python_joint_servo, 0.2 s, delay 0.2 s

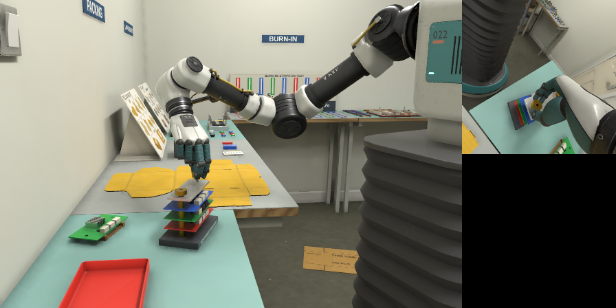R joints 27 43 92 84 -112 -73, 430 -365 936, -1 0 -100, -3 100 0, 19, tips 16 30 124, 24 62 125, 6 64 125, -10 43 56, -22 42 51. Torso joints 364. Base. Camera 757 499 1190, -42 -88 -22, -90 43 0
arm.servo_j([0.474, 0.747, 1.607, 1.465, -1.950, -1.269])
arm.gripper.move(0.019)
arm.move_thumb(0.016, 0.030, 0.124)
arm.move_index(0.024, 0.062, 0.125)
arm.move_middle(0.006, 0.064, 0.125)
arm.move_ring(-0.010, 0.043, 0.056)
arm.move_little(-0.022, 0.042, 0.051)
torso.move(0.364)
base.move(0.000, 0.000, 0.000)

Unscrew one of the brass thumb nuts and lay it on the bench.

arm.servo_j([0.487, 0.761, 1.619, 1.485, -1.960, -1.244])
arm.gripper.move(0.003)
arm.move_thumb(0.015, 0.038, 0.122)
arm.move_index(0.023, 0.057, 0.124)
arm.move_middle(0.006, 0.060, 0.123)
arm.move_ring(-0.010, 0.044, 0.056)
